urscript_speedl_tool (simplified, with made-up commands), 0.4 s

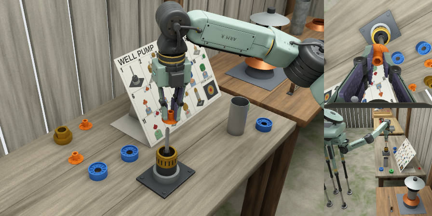R 29 519 756, 1 100 1, -95 1 -30, 16. Base. Camera 740, 1 56 83, 100 -2 0

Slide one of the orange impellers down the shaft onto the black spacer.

speedl(in_tool([0.012, 0.015, 0.018, -0.01, 0.01, -0.02]), a=5)
rq_move(236)
set_base([0.000, 0.000, 0.000])
